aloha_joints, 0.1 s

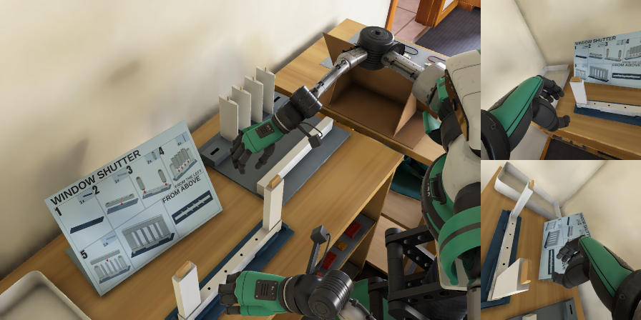R joints 100 49 -88 114 59 -57 39, 550 -67 248, 22 0 -98, 82 55 19, 31, tips 15 24 125, 21 70 126, 4 70 125, -13 70 122, -27 73 109. L joints 12 74 16 123 74 -65 40, 497 311 305, 21 -33 -92, -98 -8 -19, 44, tips 12 -17 124, 21 -76 126, 4 -77 125, -12 -77 121, -28 -79 109. Torso joints 234. Base. Camera 428 781 1174, 12 -68 -72, -99 -17 0
[0.203, 1.294, 0.284, 2.145, 1.293, -1.136, 0.702, 0.46, 0.012, -0.017, 0.124, 0.021, -0.076, 0.126, 0.004, -0.077, 0.125, -0.012, -0.077, 0.121, -0.028, -0.079, 0.109, 1.753, 0.851, -1.535, 1.982, 1.038, -0.992, 0.680, 0.32, 0.015, 0.024, 0.125, 0.021, 0.070, 0.126, 0.004, 0.070, 0.125, -0.013, 0.070, 0.122, -0.027, 0.073, 0.109, 0.234, 0.000, 0.000, 0.000]

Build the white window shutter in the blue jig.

[0.205, 1.296, 0.282, 2.146, 1.293, -1.135, 0.703, 0.46, 0.012, -0.017, 0.124, 0.021, -0.076, 0.126, 0.004, -0.077, 0.125, -0.012, -0.076, 0.121, -0.027, -0.079, 0.109, 1.751, 0.884, -1.535, 1.976, 1.057, -0.969, 0.615, 0.32, 0.015, 0.024, 0.125, 0.021, 0.069, 0.126, 0.004, 0.070, 0.126, -0.013, 0.070, 0.122, -0.027, 0.073, 0.109, 0.234, 0.000, 0.000, 0.000]
